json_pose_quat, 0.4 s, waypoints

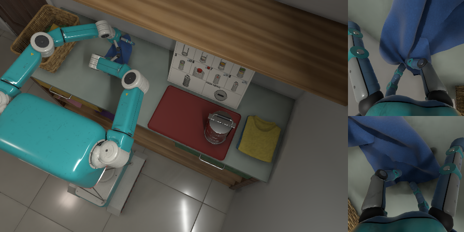R 520 58 31, 43 7 -90, -89 -16 -43, 29, tips 0 -21 123, 95 0 109, 0 21 123, -95 0 109. L 686 91 68, 44 0 -90, -90 0 -44, 0, tips 0 6 122, 96 0 108, 0 -8 122, -96 0 109. Base. Camera -44 -583 1330, 31 14 -94, 40 -92 0
{"right": {"position": [0.520, 0.058, 0.031], "rotation": [0.168, -0.746, 0.628, -0.145], "gripper": 0.029, "thumb": [0.000, -0.021, 0.123], "index": [0.095, 0.000, 0.109], "middle": [0.000, 0.021, 0.123], "ring": [-0.095, 0.000, 0.109]}, "left": {"position": [0.686, 0.091, 0.068], "rotation": [0.161, -0.688, 0.690, -0.158], "gripper": 0.000, "thumb": [0.000, 0.006, 0.122], "index": [0.096, 0.000, 0.108], "middle": [0.000, -0.008, 0.122], "ring": [-0.096, 0.000, 0.109]}, "base": [0.000, 0.000, 0.000]}

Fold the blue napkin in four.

{"right": {"position": [0.521, 0.058, 0.022], "rotation": [0.168, -0.746, 0.628, -0.146], "index": [0.097, 0.000, 0.108], "middle": [0.000, 0.022, 0.123], "ring": [-0.097, 0.000, 0.108]}, "left": {"thumb": [0.000, 0.002, 0.120], "index": [0.096, 0.000, 0.109], "middle": [0.000, -0.002, 0.120], "ring": [-0.097, 0.000, 0.109]}}
